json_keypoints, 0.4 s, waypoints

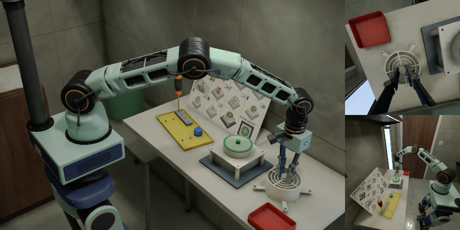R 527 -426 86, 0 0 -100, -2 100 0, 23. Base. Camera -381 -992 955, 51 67 -54, 80 -61 0
{"arm": {"points": [526.8, -426.5, 206.5, 527.2, -447.9, 86.4, 526.6, -404.9, 86.5]}, "base": [0.0, 0.0, 0.000]}

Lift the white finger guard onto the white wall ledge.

{"arm": {"points": [526.7, -426.6, 196.4, 527.1, -436.6, 76.4, 526.7, -416.1, 76.4]}, "base": [-0.2, 0.1, 0.000]}
